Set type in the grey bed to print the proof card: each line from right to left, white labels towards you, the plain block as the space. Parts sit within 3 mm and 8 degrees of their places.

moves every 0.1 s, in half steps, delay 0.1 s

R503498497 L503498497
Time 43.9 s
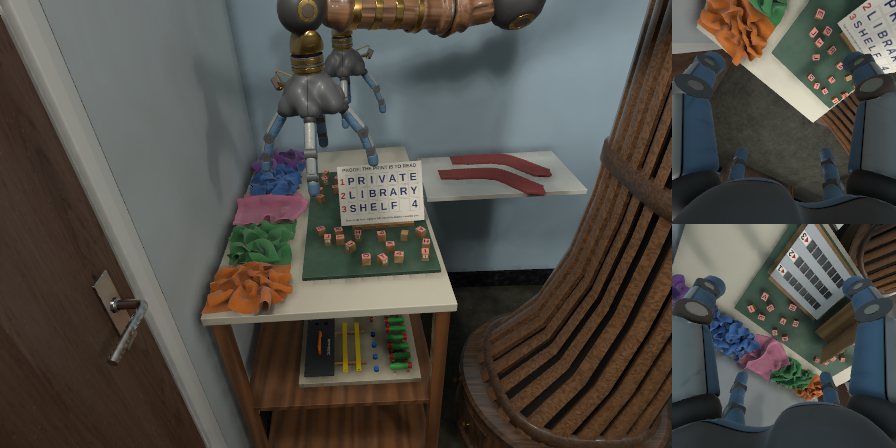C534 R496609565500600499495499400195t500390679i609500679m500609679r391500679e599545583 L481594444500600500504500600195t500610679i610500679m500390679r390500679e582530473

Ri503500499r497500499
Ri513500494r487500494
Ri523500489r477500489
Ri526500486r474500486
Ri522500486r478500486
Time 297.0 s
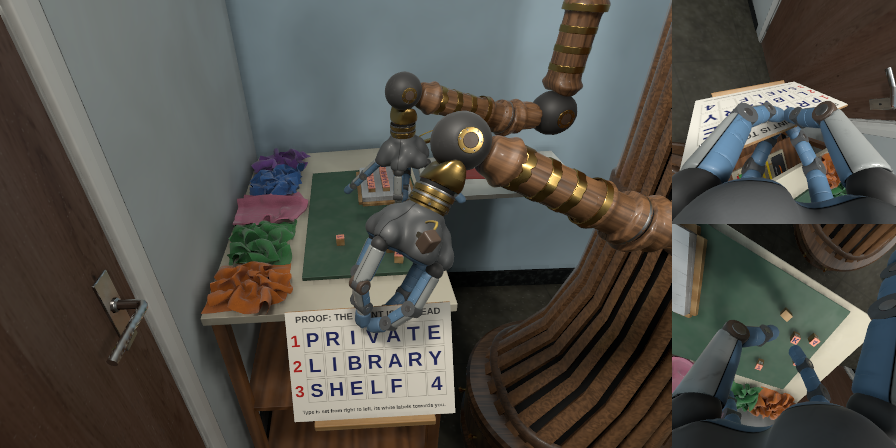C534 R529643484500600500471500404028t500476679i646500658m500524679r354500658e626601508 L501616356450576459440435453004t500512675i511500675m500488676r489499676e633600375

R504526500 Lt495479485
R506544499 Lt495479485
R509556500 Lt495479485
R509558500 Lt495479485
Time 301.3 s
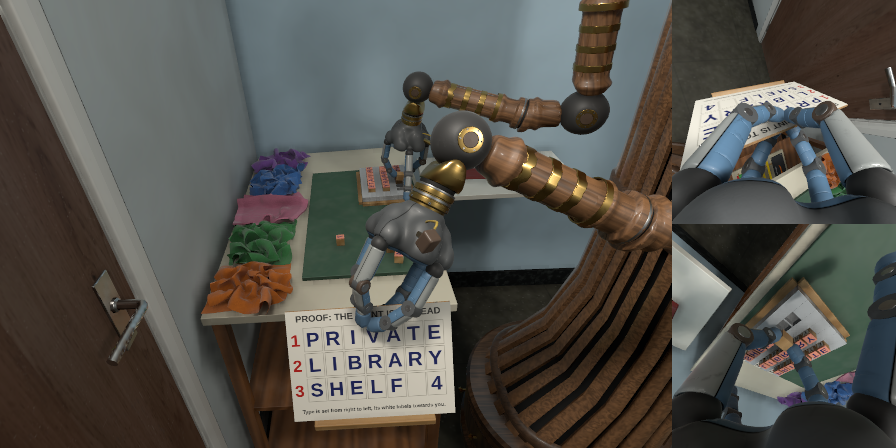C534 R535656548486598515401486498018t500481679i638500664m500519679r362500664e643601505 L501616356450576459440435453004t500512675i511500675m500488676r489499676e633600375

Lt495479485
Lt495479485
Lt495479485
Lt495479485
R501504502 Lt495479485
R501512502501502497500 Lt495479485
R501516502500502496500 Lt495479485
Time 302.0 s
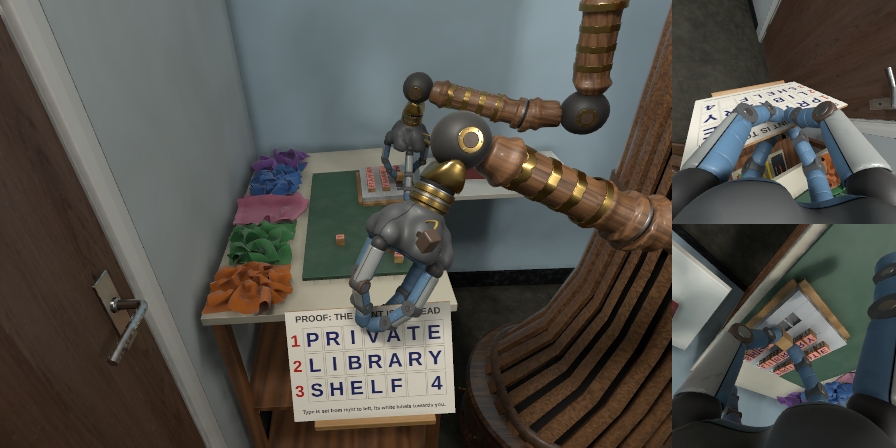C534 R535657548486598515401486497018t500481679i638500664m500519679r362500664e643601505 L501616356450576459440435453004t500512675i511500675m500488676r489499676e633600375

R500518500 Lt495479485
R500516500 Lt495479485
R503512501 Lt495479485
R503508501 Lt495479485
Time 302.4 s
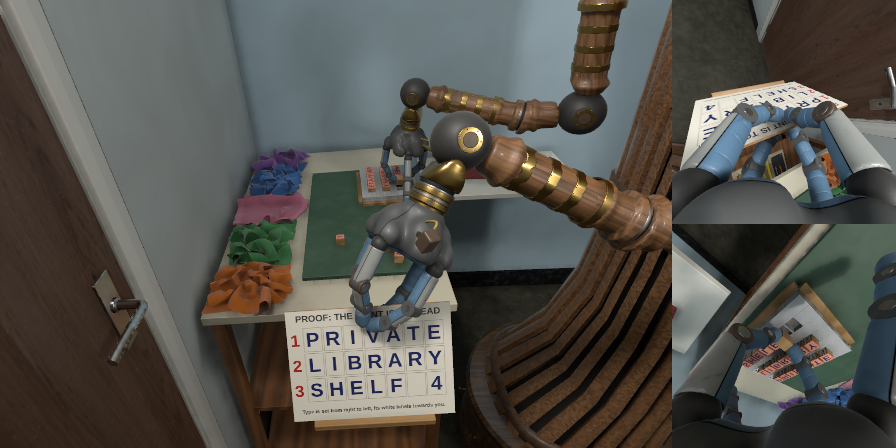C534 R535661548488598516401488498018t500481679i638500664m500519679r362500664e642601505 L501616356450576459440435453004t500512675i511500675m500488676r489499676e633600375

Lt495479485
R504500498 Lt495479485
R506500495 Lt495479485
R506500495499500498500 Lt495479485
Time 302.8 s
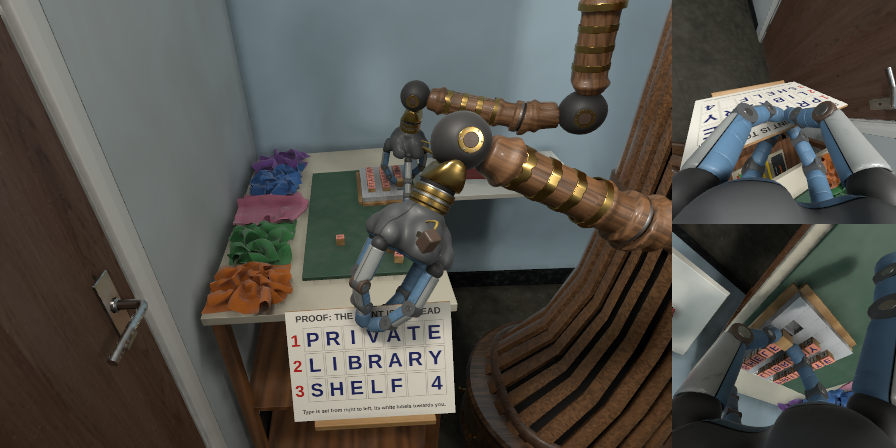C534 R535662548488598516401488498018t500481679i638500664m500519679r362500664e643601505 L502616356450576459440435453004t500512675i511500675m500488676r489499676e633600375

R504500498496500495500 Lt495479485
R499502503490500492500 Lt495479485
R495504509486500489500 Lt495479485
R495506509486500489500 Lt495479485
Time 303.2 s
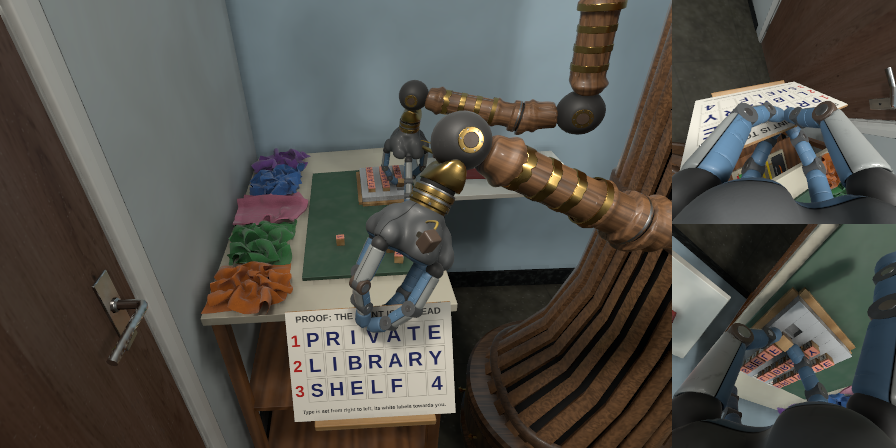C534 R536662547491599512400491498019t500481679i638500664m500520679r362500664e640601506 L502616356450576459440435453004t500512675i511500675m500488676r489499676e633600375

R497506508490500492500 Lt495479485
R502504504 Lt495479485
Lt495479485
Lt495479485
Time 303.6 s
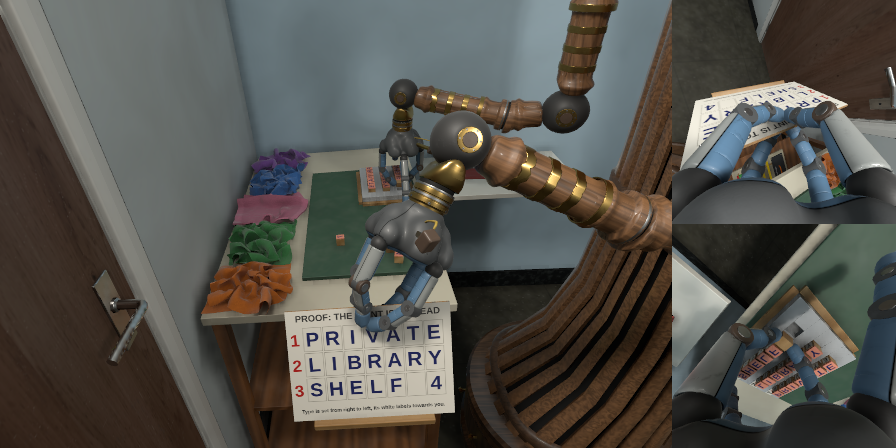C534 R535664548498600505400498499018t500481679i638500664m500520679r362500664e634601510 L501616356450576459440435454004t500512675i511500675m500488676r489499676e633600374

Lt495479485
R500500500 Lt495479485
Rt500501499m500498499 Lt495479485
Rt500501500m500499500 Lt495479485
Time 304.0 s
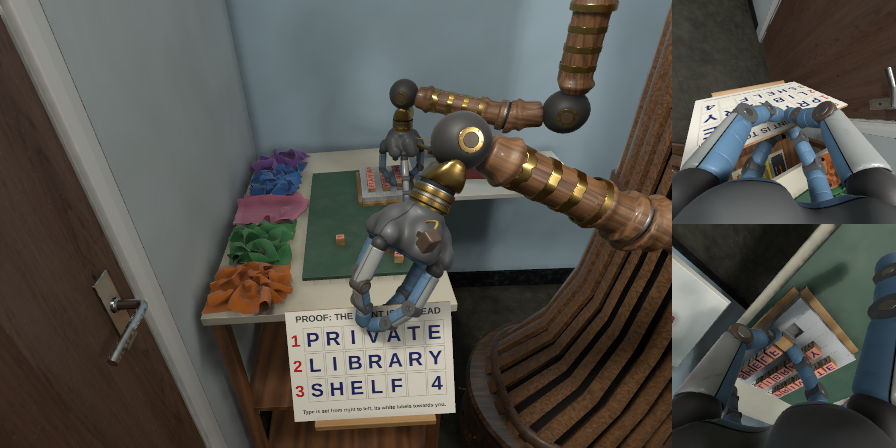C534 R535664548497600505400498499018t500481679i638500664m500520679r362500664e634601510 L502616356450576459440435453004t500512675i511500675m500488676r489499676e633600374

Rt500499500m500501500 Lt495479485
Rt500498500m500502500 Lt495479485
Rt500497500m500503500 Lt495479485
Rt500497500m500504500 Lt495479485
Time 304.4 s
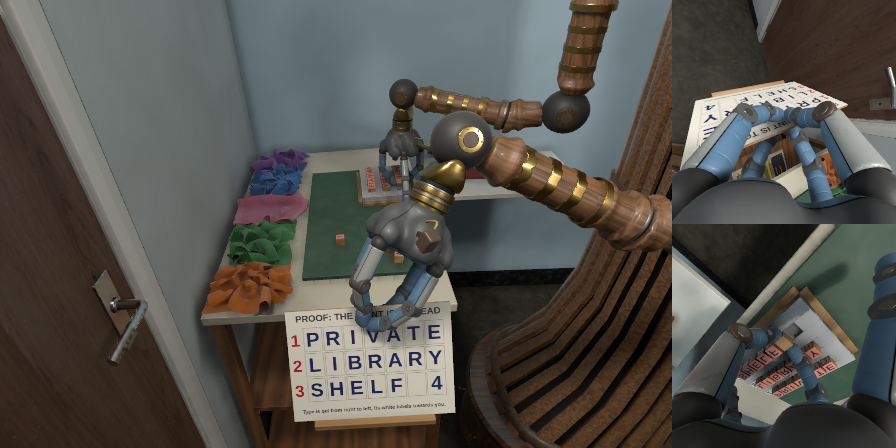C534 R535664548497600505400498499020t500480679i638500664m500520679r362500664e634601510 L502616356450576459440435453004t500512675i511500675m500488676r489499676e633600375

Rt500496500m500506500 Lt495479485
Rt500496500 Lt495479485
Rm500507502 Lt495479485
Rt500499500m500507503 Lt495479485
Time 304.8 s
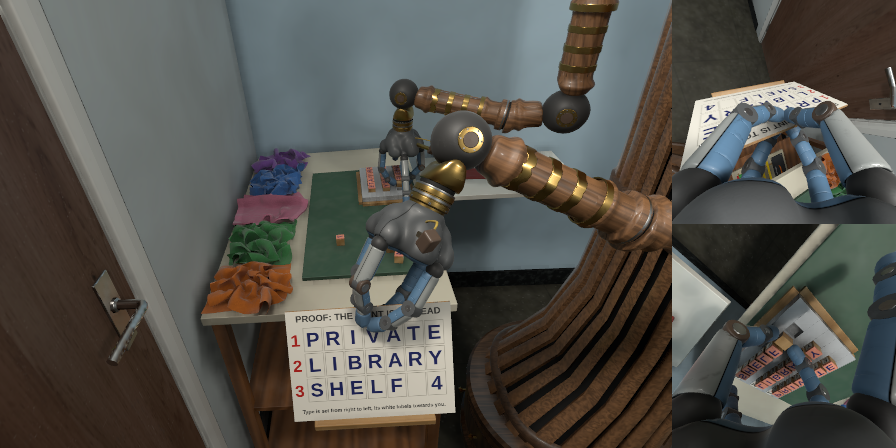C534 R535664548497600505400498499025t500476679i638500664m500521677r362500664e634601510 L502616356450576459440435453004t500512675i511500675m500488676r489499676e633600375

R500496500t500501500m500508503 Lt495479485
R500488500m500508503 Lt495479485
R500478500m500508503 Lt495479485
R503468501 Lt495479485
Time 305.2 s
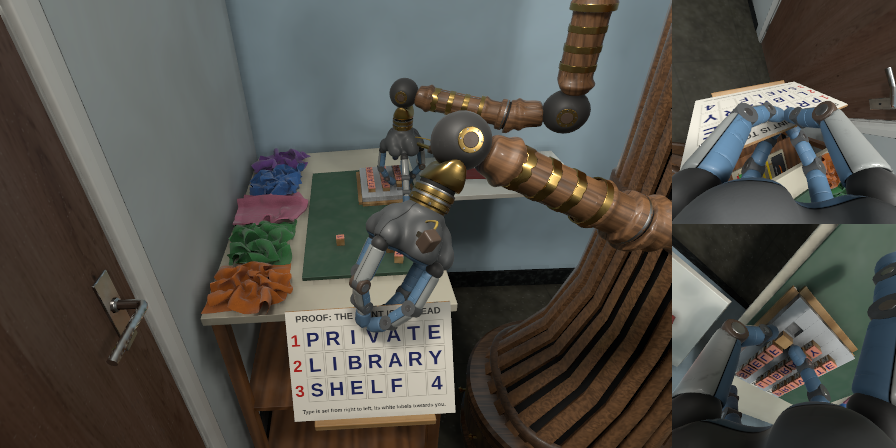C534 R535663548497600505400497499029t500476679i638500664m500525679r362500664e634601510 L502616356450576459440435453004t500512675i511500675m500488676r489499676e633600375

R500464491i502500498m500499500r498500498 Lt495479485
R499468470499502498500i505500496m500495499r495500496 Lt495479485
R495476441499504498500i507500495r494500495 Lt495479485
R490488410497506499500i506500495m500496499r494500495 Lt495479485
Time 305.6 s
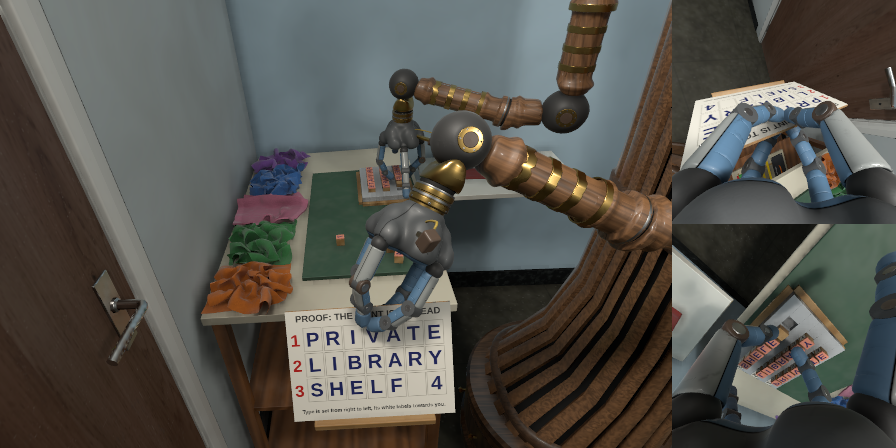C534 R535656545498600505400498499032t500476679i639500663m500528680r361500663e634601510 L502616356450576459440435453004t500512675i511500675m500488676r489499676e633600374

R487498389497508499500 Lt495479485
R489500384497508499500i502500498 Lt495479485
R488500382497508499500 Lt495479485
R487500383497508499500r499500499 Lt495479485
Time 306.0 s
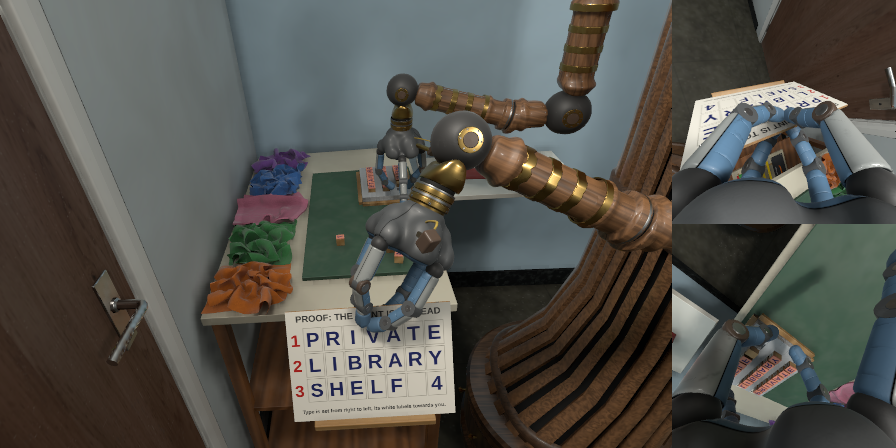C534 R532655523499600504400499505028t500476679i645500658m500524679r355500658e635601508 L501616356450576459440435453004t500512675i511500675m500488676r489499676e633600375

R487500385496506500500 Lt495479485
R487498385496506502500 Lt495479485
R487502385496508502500 Lt495479485
R487508385496508500500 Lt495479485
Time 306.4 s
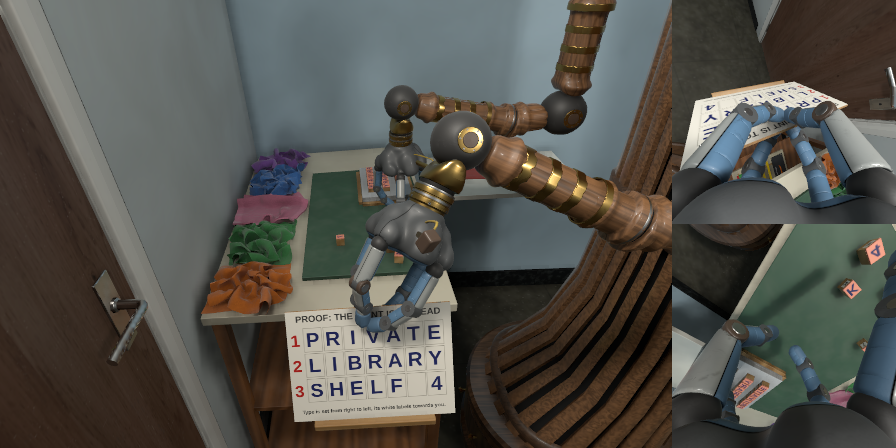C534 R529655497499600503401499511028t500476679i646500658m500524679r354500657e631601508 L501616356450576459440435453004t500512675i511500675m500488676r489499676e633600375

R487514385496506500500 Lt495479485
R486520388496506500500 Lt495479485
R490518406496506500500 Lt495479485
R494514439496504500500 Lt495479485
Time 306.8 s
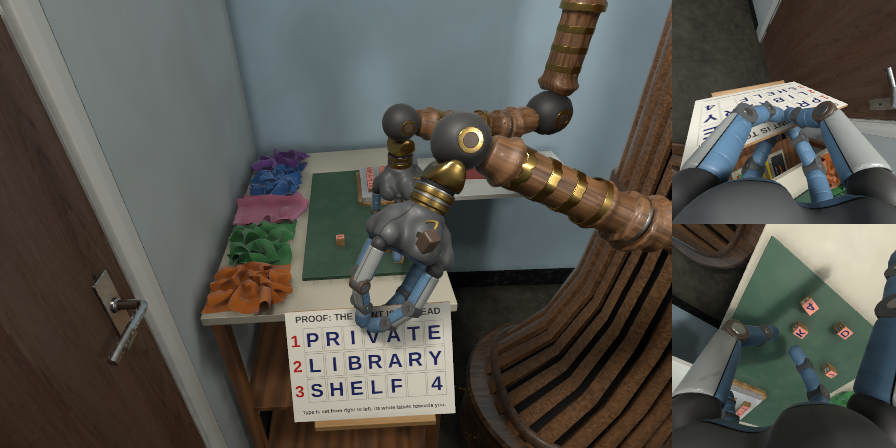C534 R526658471500600502401500517028t500476679i646500658m500524679r354500657e622601508 L501616356450576459440435453004t500512675i511500675m500488676r489499676e633600375

R497510469 Lt495479485
R499504487 Lt495479485
Lt495479485
Lt495479485
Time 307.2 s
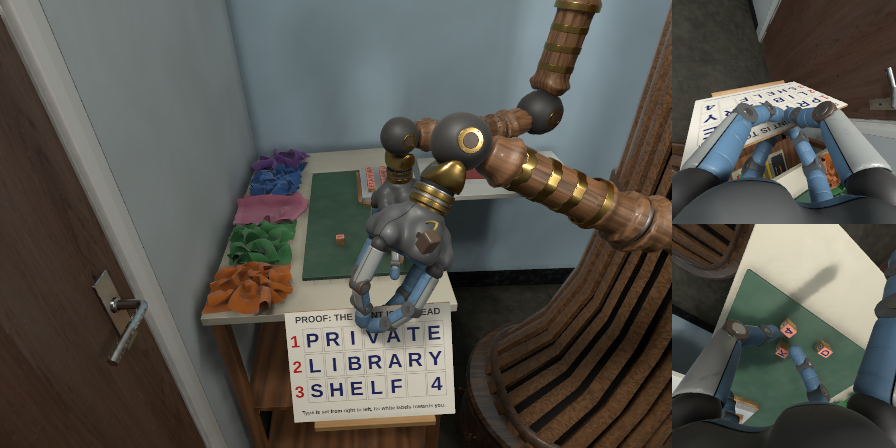C534 R525661462501600501402501519028t500476679i646500658m500524679r354500657e617600507 L501616356450576459440435453004t500512675i511500675m500488676r489499676e633600374

Lt495479485
Lt495479485
Lt495479485
R501504497500502500500 Lt495479485
R499514492499504503500 Lt495479485
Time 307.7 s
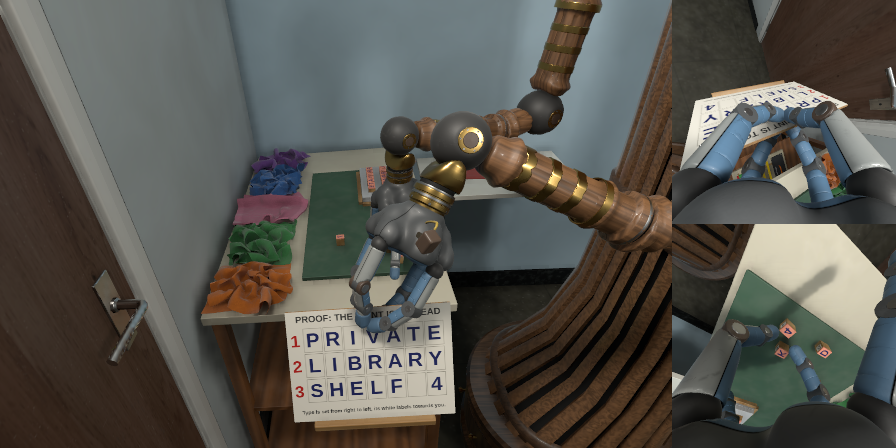C534 R525661462501600500402500519028t500476679i646500658m500524679r354500657e617600508 L501616356450576459440435453004t500512675i511500675m500488676r489499676e633600374

R497520488499504503500 Lt495479485
R499524494 Lt495479485
R502520499 Lt495479485
R503514501 Lt495479485
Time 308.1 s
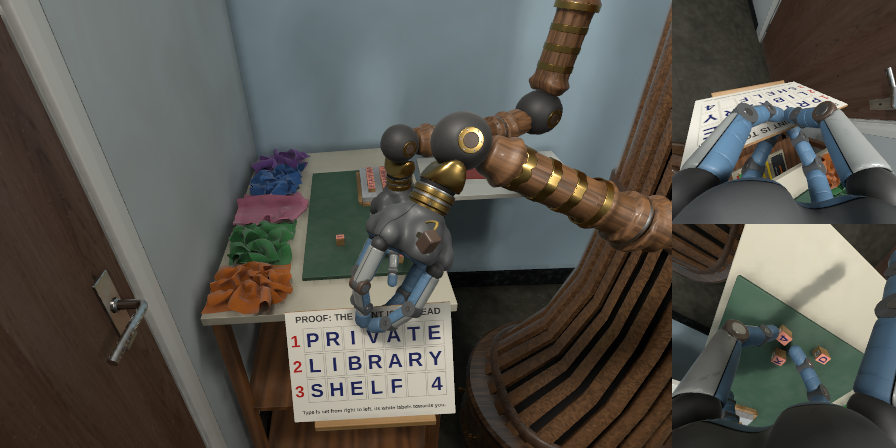C534 R524665460500600500402500521028t500476679i646500658m500524679r354500657e616600507 L501616356450576459440435453004t500512675i511500675m500488676r489499676e633600374

R503508501 Lt495479485
Lt495479485
Lt495479485
Lt495479485
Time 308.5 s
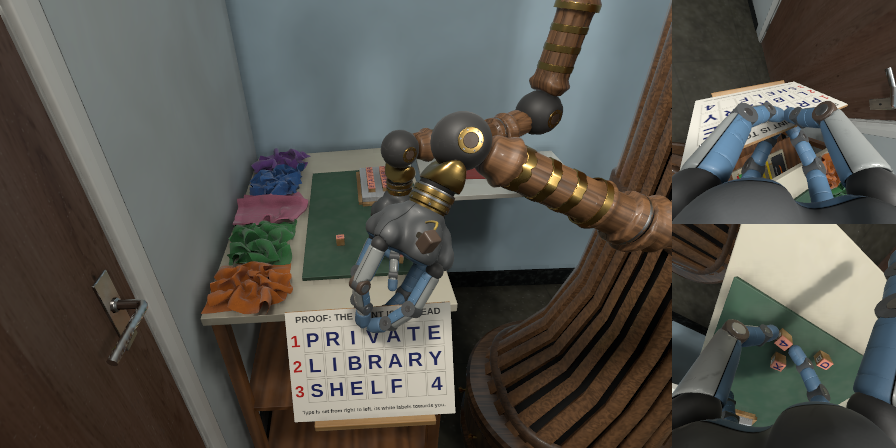C534 R524667459500600500402500521028t500476679i646500658m500524679r354500657e617600507 L501616356450576459440435453004t500512675i511500675m500488676r489499676e633600374

Lt495479485
Rt500505500m500494500 Lt495479485
Lt495479485
Rt500505500m500494500 Lt495479485
Rt500505500m500494499 Lt495479485
Rt500502499i499500501m500496498r501500502 Lt495479485
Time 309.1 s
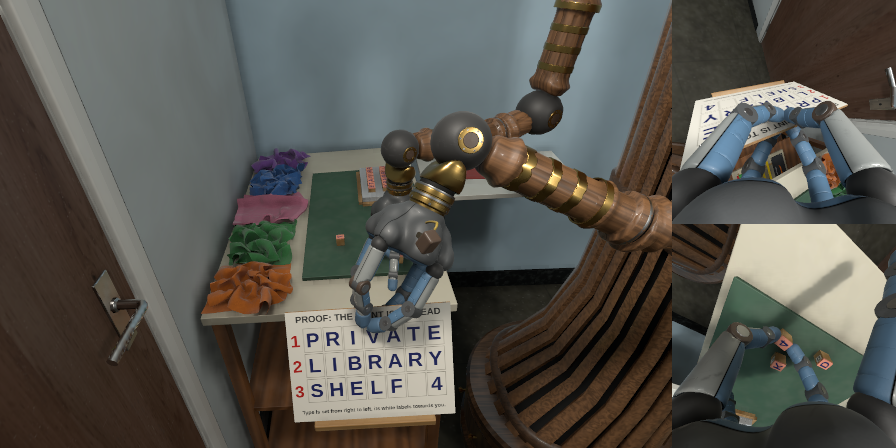C534 R524667459500600500402500521019t500480679i646500658m500520680r354500657e617600507 L501616356450576459440435453004t500512675i511500675m500488676r489499676e633600374

Ri496500504r504500503 Lt495479485
R501496502i494500505r505500505 Lt495479485
R501484502i494500505r506500505 Lt495479485
R501472502i497500502r505500504 Lt495479485
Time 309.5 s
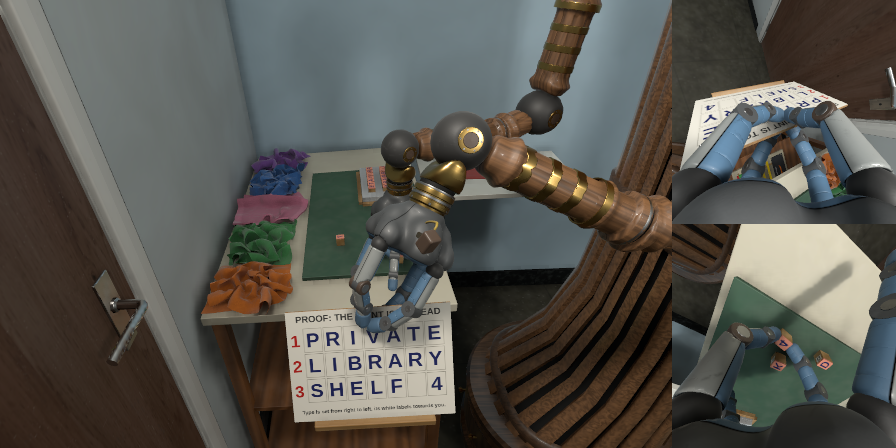C534 R524667459500600500402500521019t500480679i643500660m500519679r357500660e617600507 L501616356450576459440435453004t500512675i511500675m500488676r489499676e633600374

R503462503i497500502r503500502 Lt495479485
R505458511r502500502 Lt495479485
R507462530503498501500 Lt495479485
R509466558503496503500 Lt495479485
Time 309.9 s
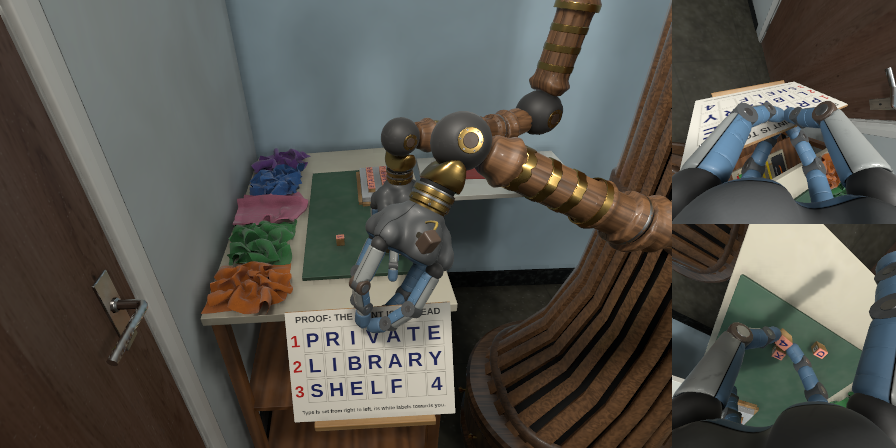C534 R524659460499600500402499521019t500480679i638500664m500519679r361500664e617600507 L501616356450576459440435453004t500512675i511500675m500488676r489499676e633600374

R514468588503494503500i499500501r498500498 Lt495479485
R518474608506492504500 Lt495479485
R520486612507492506500 Lt495479485
R518494613509492505500r501500501 Lt495479485
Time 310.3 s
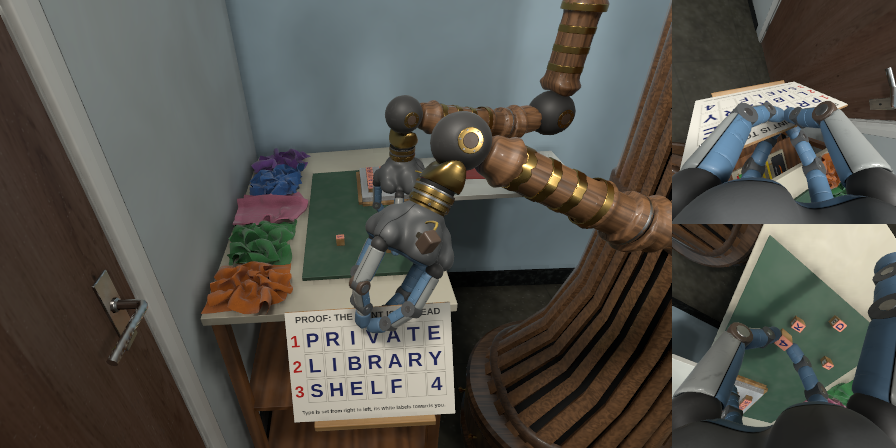C534 R526653478497600502401496516019t500480679i637500665m500519679r361500664e626601508 L501616356450576459440435453004t500512675i511500675m500488676r489499676e633600374

R518498613509492505500 Lt495479485
R518500613509492505500 Lt495479485
R518502613509492505500r500500499e534500489 Lt495479485
R516500613509492505500r498500498e527500488 Lt495479485
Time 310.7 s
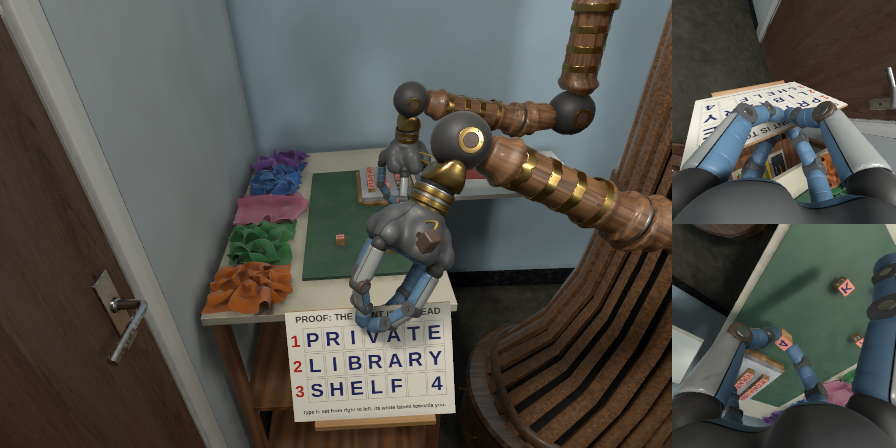C534 R530652502492599507401492510019t500480679i637500665m500519679r362500664e637601507 L501616356450576459440435453004t500512675i511500675m500488676r489499676e633600375

R518500613509492505500r499500499 Lt495479485
R518504613509492505500t500503498r502500501 Lt495479485
R516512609509492505500 Lt495479485
R513516593508494503500 Lt495479485
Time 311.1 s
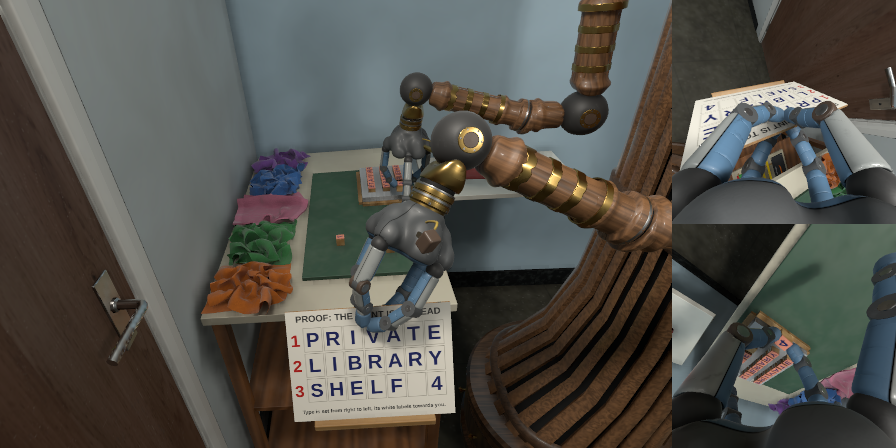C534 R533652527488599511401488502019t500480679i637500665m500519679r361500664e643601505 L501616356450576459440435453004t500512675i511500675m500488676r489499676e633600375

R510516561507496501500 Lt495479485
R506510532505498502500 Lt495479485
R504504514 Lt495479485
R504502505 Lt495479485
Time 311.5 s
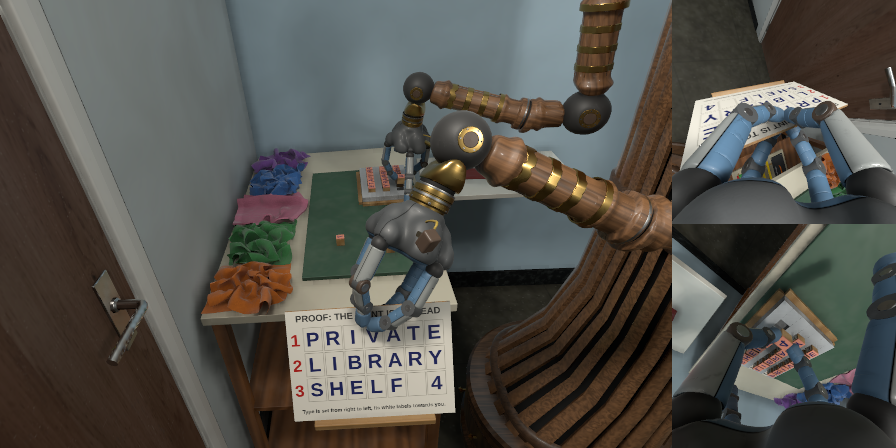C534 R535655542486598515401486498019t500481678i637500665m500519679r364500665e645601505 L501616356450576459440435453004t500512675i511500675m500488676r489499676e633600375

Lt495479485
Lt495479485
Lt495479485
Lt495479485
Lt495479485
Lt495479485
R500502500 Lt495479485
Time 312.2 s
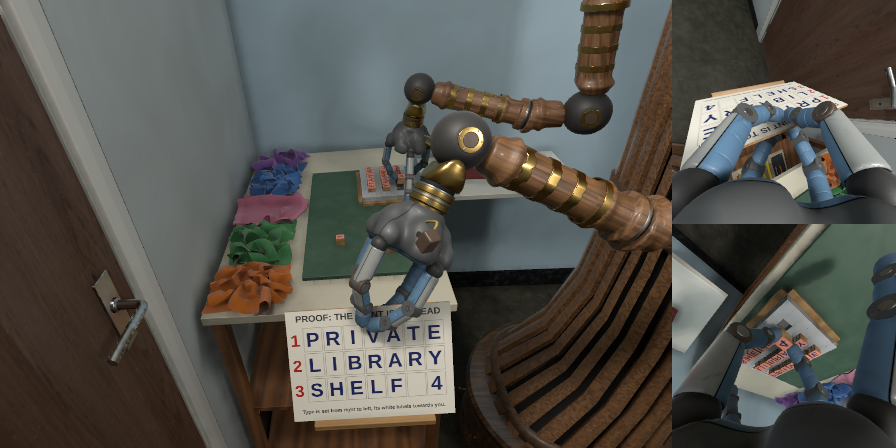C534 R536656542486598515401486498019t500481678i637500665m500519679r364500665e645601504 L501616356450576459440435453004t500512675i511500675m500488676r489499676e633600375

R500510500 Lt495479485
R502516499 Lt495479485
R502518499 Lt495479485
R502516499 Lt495479485
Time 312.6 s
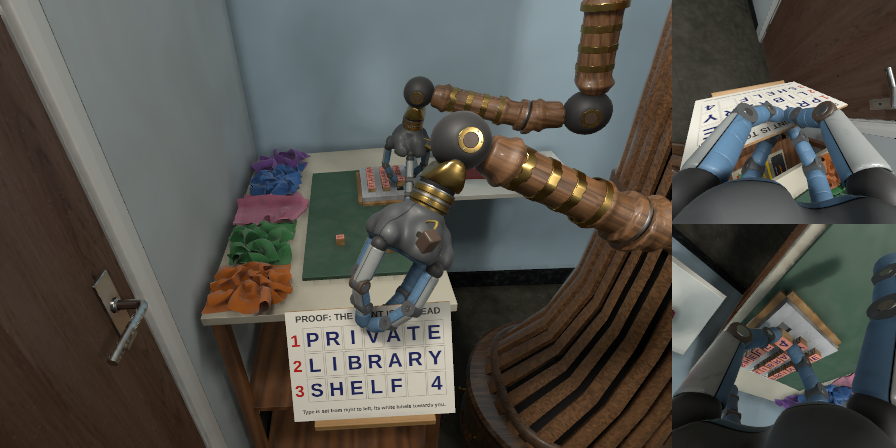C534 R535658542486598515401486498019t500481678i637500665m500519679r364500665e645601504 L501616356450576459440435453004t500512675i511500675m500488676r489499676e633600375

R503512501 Lt495479485
R503508501 Lt495479485m517538465
R502504499 Lt495479485
R504500498 Lt495479485
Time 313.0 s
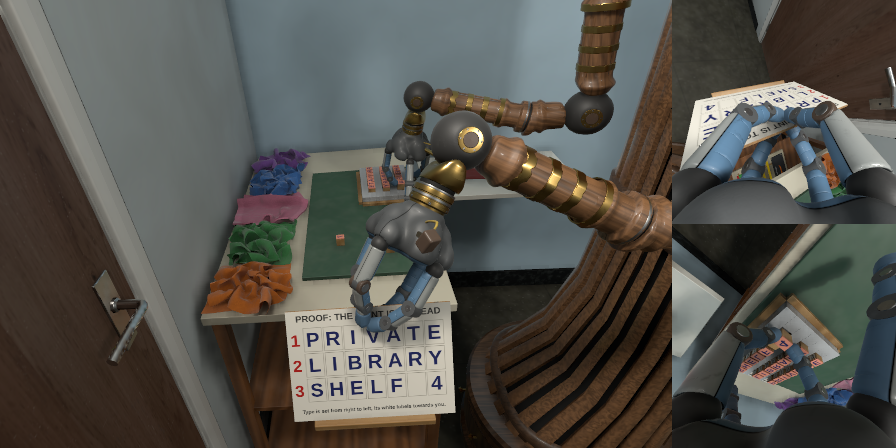C534 R535661542486598515401486498019t500481678i637500665m500519679r364500665e645601504 L501616356450576459440435453004t500512675i511500675m500488676r489499676e633600375

R506500495 Lt495479485
R505500496497498499500 Lt495479485
R501500502490498493500 Lt495479485
R497502508485500487500 Lt495479485
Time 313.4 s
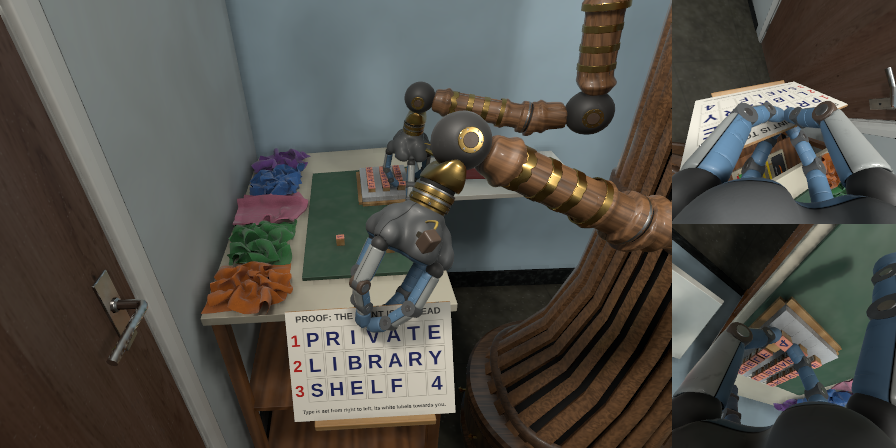C534 R536661541487598514401487498019t500481678i637500665m500519679r364500665e646601504 L502616356450576459440435453004t500512675i511500675m500488676r489499676e633600375

R494506511481500482500 Lt495479485
R492506512482500484500 Lt495479485
R494506507486500489500 Lt495479485
R501504502t500501500 Lt495479485
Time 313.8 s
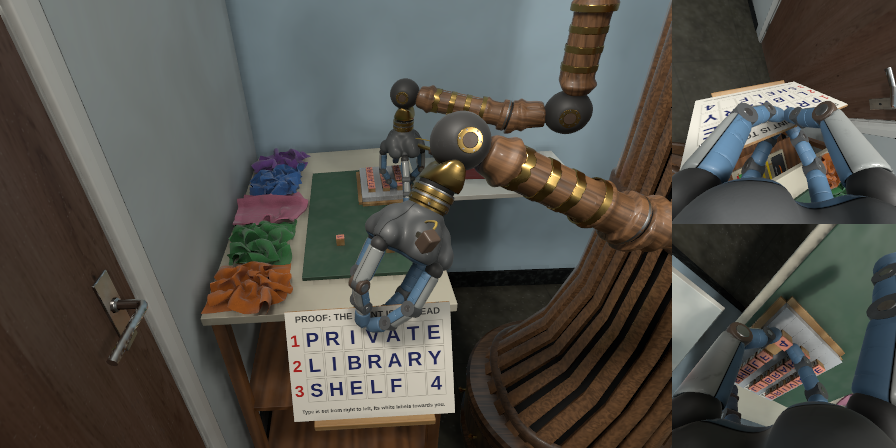C534 R535663543498600501400498499019t500481678i637500665m500519679r364500665e636602509 L501616356450576459439435453004t500512675i511500675m500488676r489499676e633600375

R503500501 Lt495479485
Lt495479485
Lt495479485
Lt495479485
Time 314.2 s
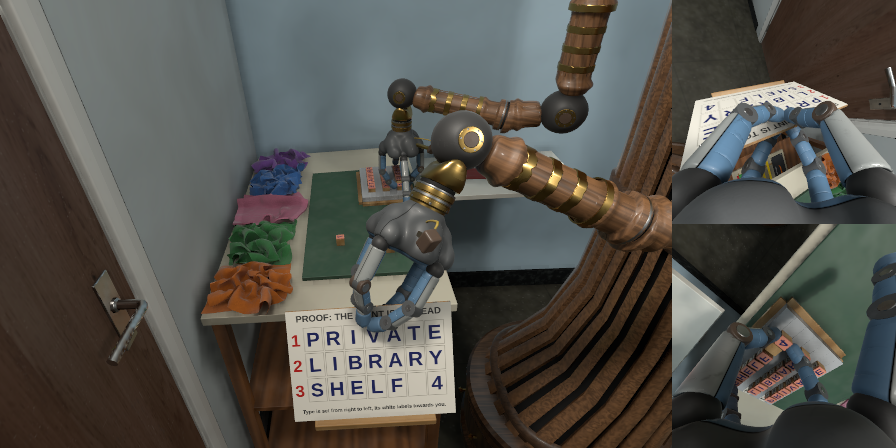C534 R535663543499600499400499499019t500480679i637500665m500519679r364500665e634602510 L502616356450576459440435453004t500512675i511500675m500488676r489499676e633600374

Rm500498499 Lt495479485
Rt500501500m500499500 Lt495479485
Rt500499500m500501500 Lt495479485
Rt500498500m500502500 Lt495479485
Rt500497500m500503500 Lt495479485
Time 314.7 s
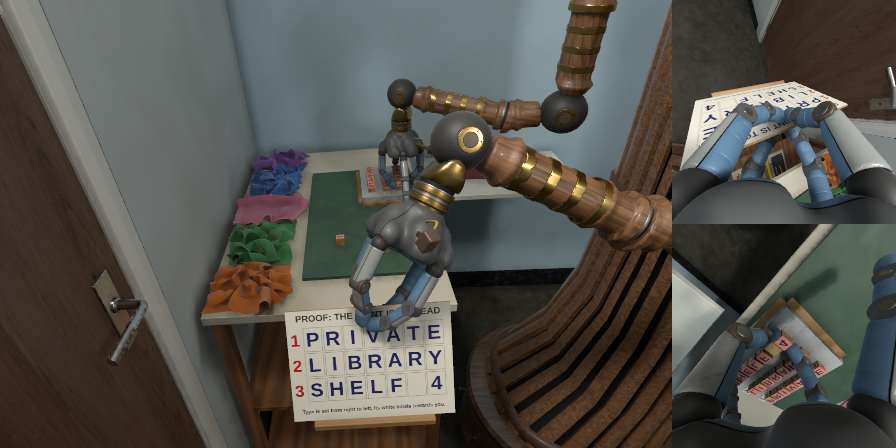C534 R535663543499600500400499499020t500480679i637500665m500520680r364500665e634602510 L501616356450576459440435453004t500512675i511500675m500488676r489499676e633600375

Rt500497500m500503500 Lt495479485
Rm500504500 Lt495479485
Rm500505501 Lt495479485
Rm500505501 Lt495479485
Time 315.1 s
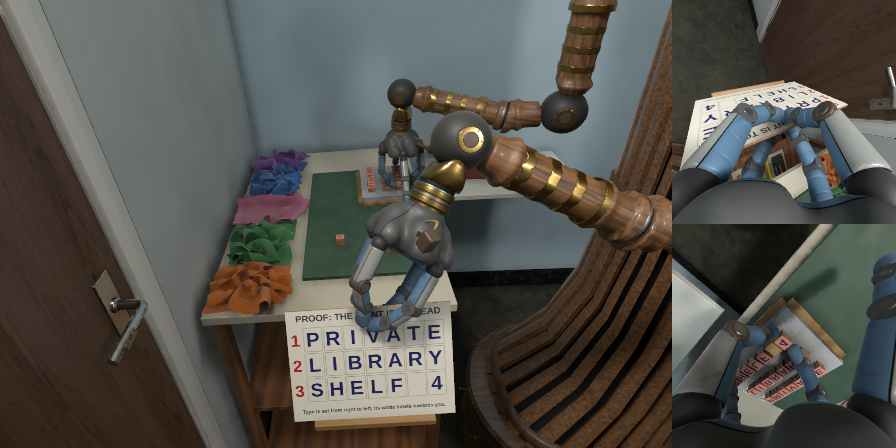C534 R535663543499600500400499499025t500476679i637500665m500521679r364500665e634602510 L502616356450576459440435453004t500512675i511500675m500488676r489499676e633600375

Rm500505501 Lt495479485
R502496499m500506502 Lt495479485
R502488499 Lt495479485
R501478502m500505502 Lt495479485
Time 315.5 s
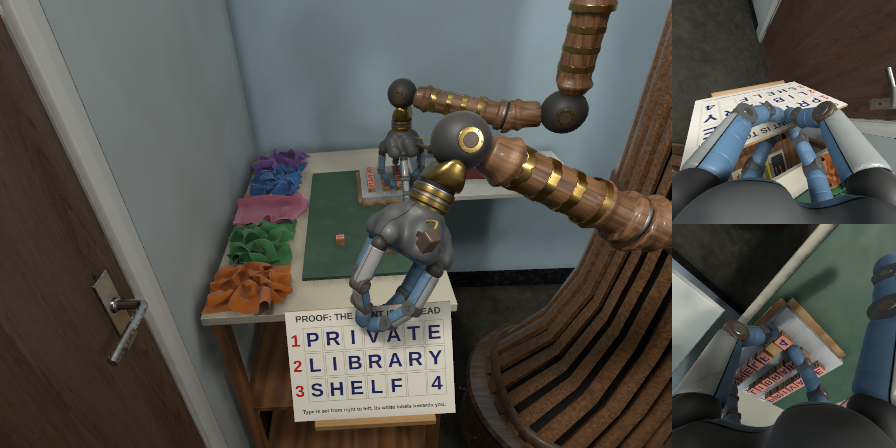C534 R535663543499600500400499499027t500476679i637500665m500523678r364500665e634602510 L502616356450576459440435453004t500512675i511500675m500488676r489499676e633600375

R501468502i501500500 Lt495479485
R502464510i504500497m500498500r495500497 Lt495479485
R503464527499500498500i506500495m500497499r493500495 Lt495479485
R504466553i506500495r493500495 Lt495479485
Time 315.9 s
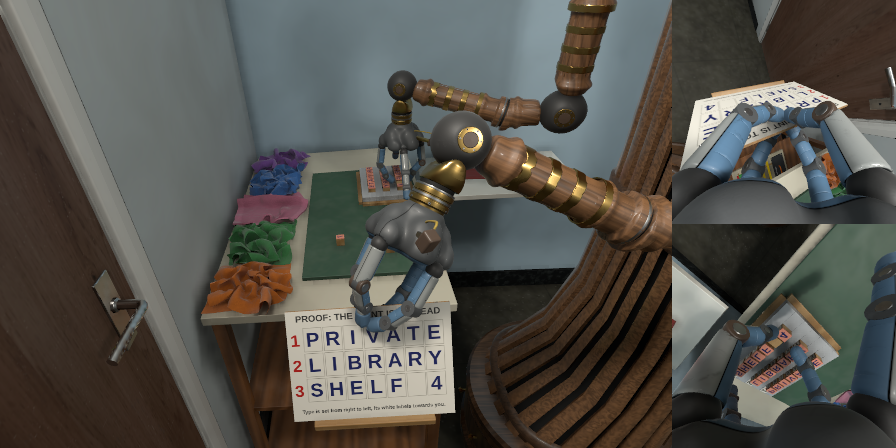C534 R535657544499600500400499499031t500476679i638500664m500527680r362500664e633602511 L501616356450576459440435453004t500512675i511500675m500488676r489499676e633600375

R503466580i505500495r496500496 Lt495479485
R504464597i503500497r497500497 Lt495479485
R504460601502502499500i502500498 Lt495479485
R504462586r497500497 Lt495479485
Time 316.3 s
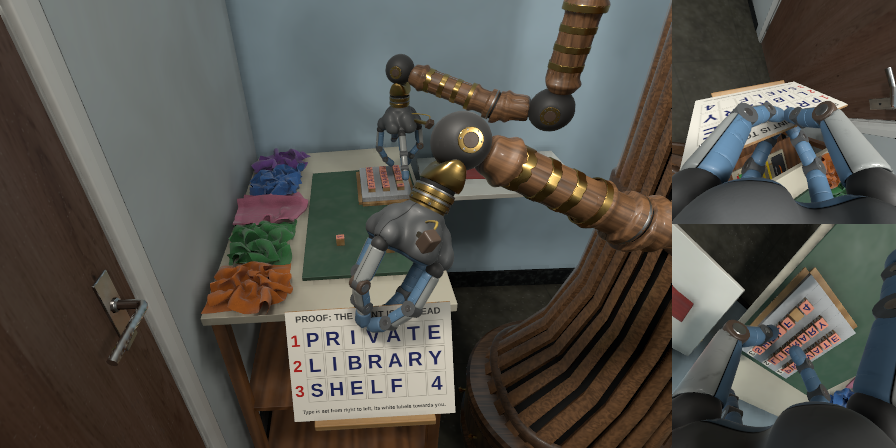C534 R535649559499600499400499499029t500476679i644500659m500525679r358500661e627601515 L501616356450576459440435453004t500512675i511500675m500488676r489499676e633600375

R504472557501500497500r497500497 Lt495479485
R504484529 Lt495479485
R503492512r497500497 Lt495479485
R502498504r497500497 Lt495479485
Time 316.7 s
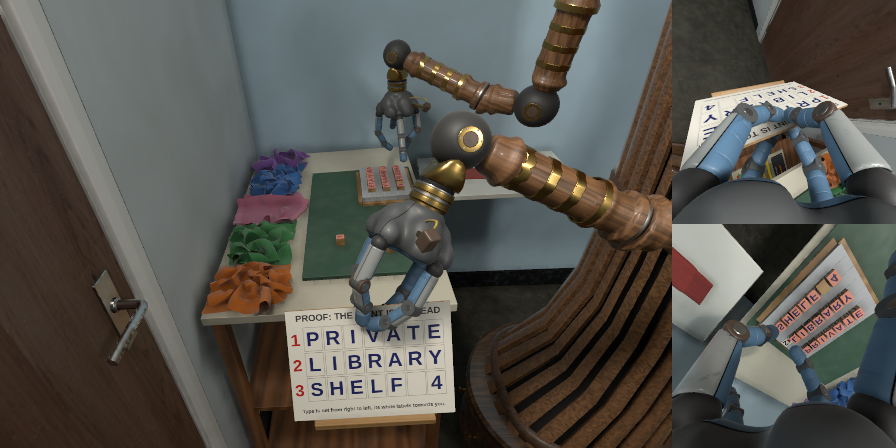C534 R536643573501600499400501499029t500476679i646500658m500525679r360500663e620600521 L501616356450576459440435454004t500512675i511500675m500488676r489499676e633600375

Rr494500494 Lt495479485
R502498499 Lt495479485
Lt495479485
Lt495479485
R499498503501498502500t500496500m500504500 L502498510t495479485
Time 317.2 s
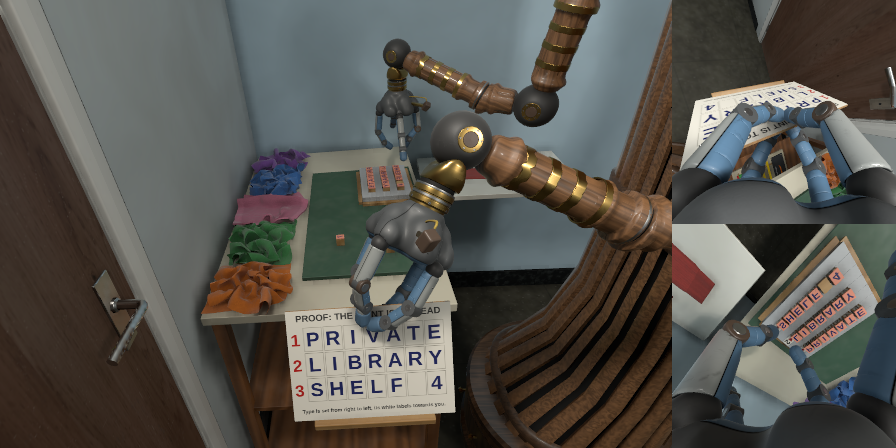C534 R536643574501600500400501499029t500476679i646500658m500525679r360500663e620600521 L501616356450576459440435454004t500512675i511500675m500488676r489499676e633600375

R496498511501490502500t500490500m500509500 L506498532t495479485
R492498521500480500500t500485500m500515500 L509498564t495479485
R486496533500472500500t500483500m500518500 L511498598t495479485
R481496540500466500500t500482500m500519500 L513498621t495479485
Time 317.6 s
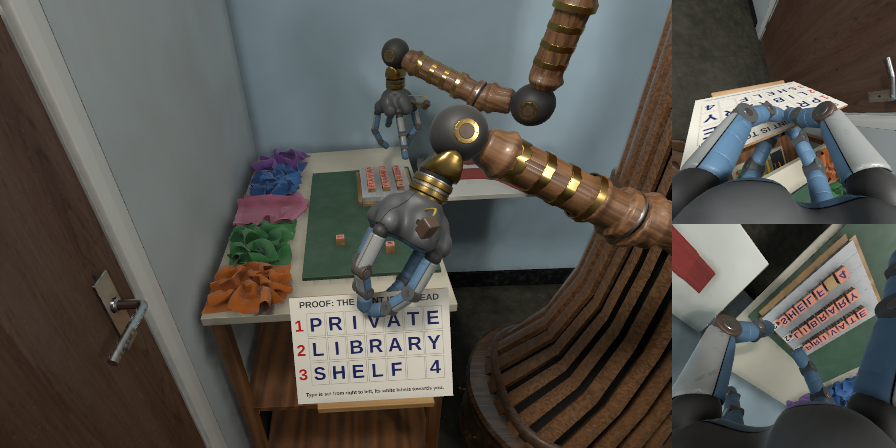C534 R534643577500600500401500488051t500464679i646500658m500535679r360500663e619600522 L503616366450576459440435454004t500512675i511500675m500488676r489499676e633601375

R480496542500462500500t500482500m500519500 L514496628t495479485
R480494542501462502500t500483500m500519500 L514498628499500498500t495479485
R479494540501464502500t500483500m500519500 L514498628t495479485
R480496538500464500500t500483500m500519500 L513498626t495479485
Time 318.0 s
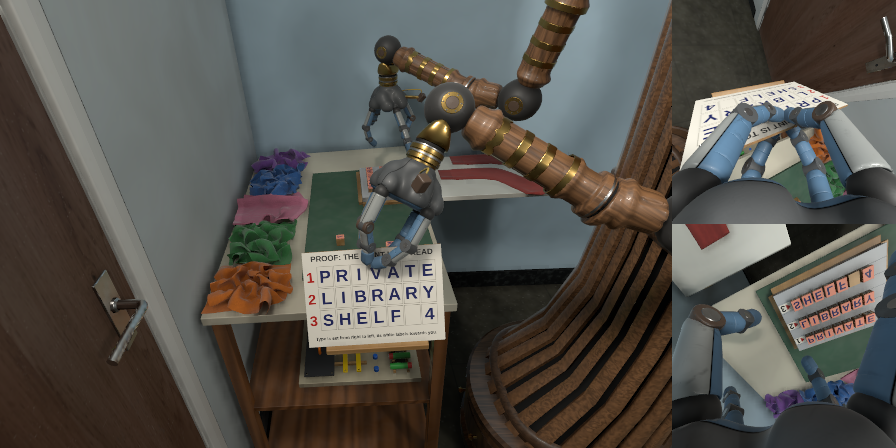C534 R529642586500600499408500461096t500442680i646500658m500558679r360500663e612598528 L505616394450576458439435454004t500512675i511500675m500488676r489499676e629601381

R479494540500464500500t500482500m500518500 L514498623t495479485
R479494540503464501500t500482499m500518499 L515498625t495479485
R481494540503464501500t500483499m500518499 L515498625t495479485
R482492537501464502500m500513500 L514498623t495479485
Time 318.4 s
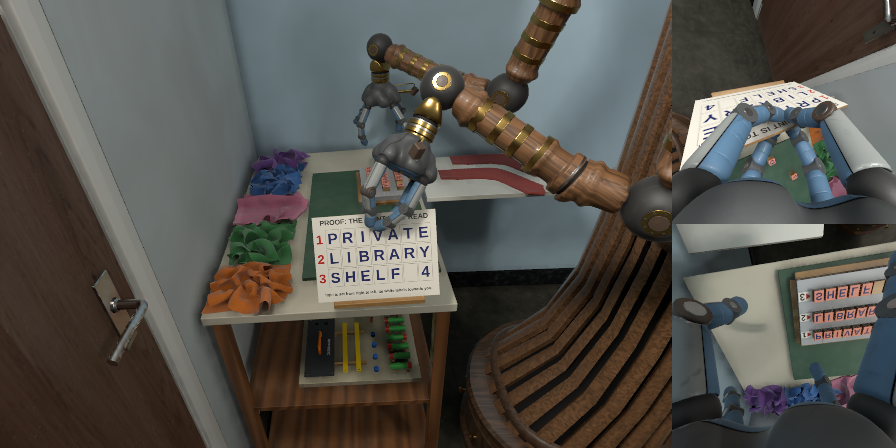C534 R524642596500600500423500436141t500419679i646500658m500580679r360500663e605595534 L508616422450576458439435454004t500512675i511500675m500488676r489499676e623601394

R482492537501464502500t500494500 L514498623t495479485
R484494532501470502500 L514498623t495479485e481484583
R489496520501480502500 L514498623t495479485
R496496511503490501500 L517498624t495479485
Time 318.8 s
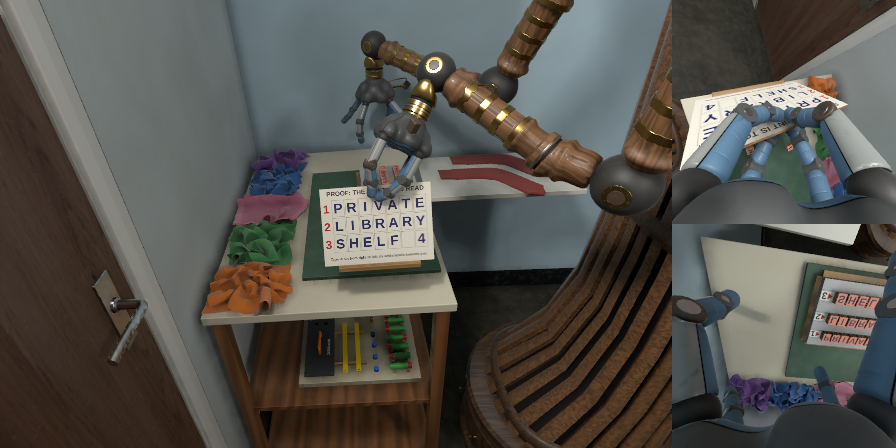C534 R520641603500600499441499419160t500410679i646500658m500590679r360500663e601592541 L510616450451576458439435454004t500512675i511500675m500488676r489499676e618599410

L515498621t495479485
R501496497500500500500 L514504623t495479485
R503498497500500500500 L514514623t495479485
L514522623t495479485e489462586
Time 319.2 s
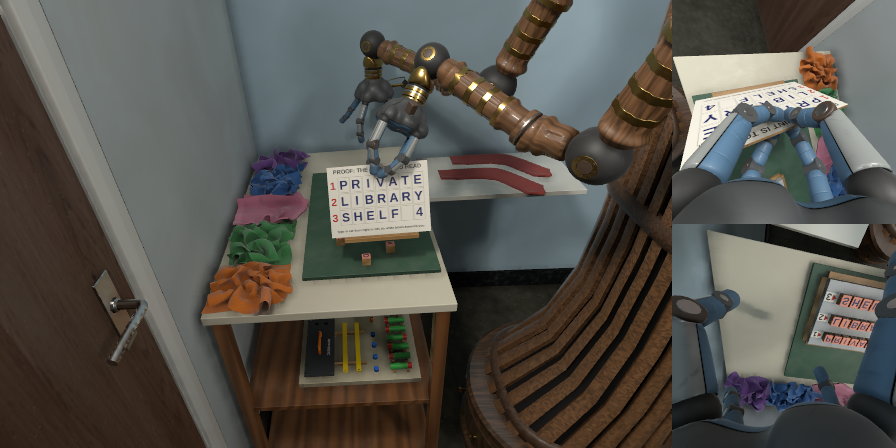C534 R519641604500600500443499418160t500410679i646500658m500590679r360500663e600591541 L513617478451576458439435454004t500512675i511500675m500488676r489499676e614594429

L515524625t495479485e489456588
L516524622t495479485e485450588
L514524619t495479485e482444585
L513524602t495479485e481446574
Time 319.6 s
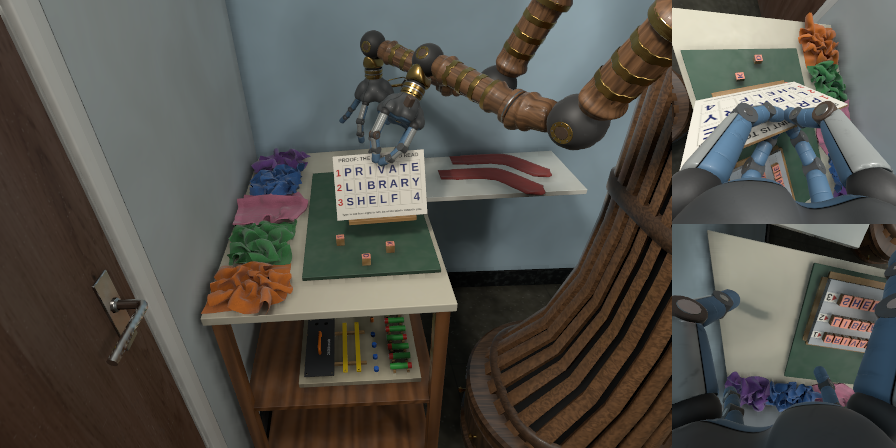C534 R519641605500600500443500418160t500410679i646500658m500590679r360500663e600592541 L516623505451576457440435454004t500512675i511500675m500488676r489499676e611584448

L509524568t495479485e486458552
L504528533t495479485
L502536510t495479485
L501538497t495479485
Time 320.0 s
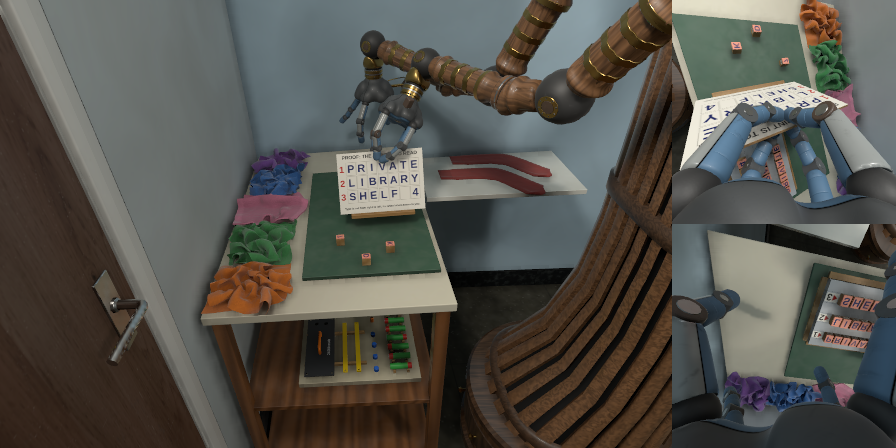C534 R519641605500600500443500418160t500410679i646500658m500590679r360500663e600592541 L517629519451576457440435454004t500512675i511500675m500488676r489499676e608575460

L502532495t495479485
L503524497t495479485
L502516499t495479485
L502510499t495479485
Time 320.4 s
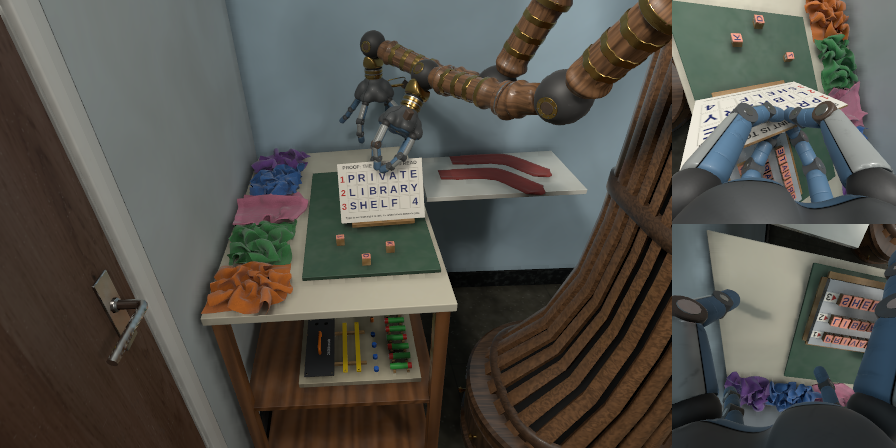C534 R519641604500600500443500418160t500410679i646500658m500590679r360500663e600592541 L517637519451576458439435454004t500512675i511500675m500488676r489499676e607575460

L502504499t495479485
L503500497t495479485
Lt495479485
Lt495479485
